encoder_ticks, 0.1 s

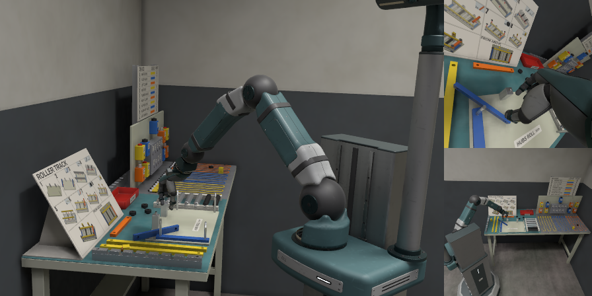R joints 83 36 98 9 5, 152 -621 116, 5 0 -100, 5 -100 0, 26, tips 15 18 124, 15 75 125, 6 43 74. Torso joints 645. Base. Camera 932 739 628, -59 -79 -19, -81 59 4
2995,2459,3158,2152,2107,26,15,18,124,15,75,125,6,43,74,645,0,0,2048

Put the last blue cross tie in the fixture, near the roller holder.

3029,2465,3176,2129,2075,26,15,18,124,15,75,126,6,43,74,645,0,0,2048
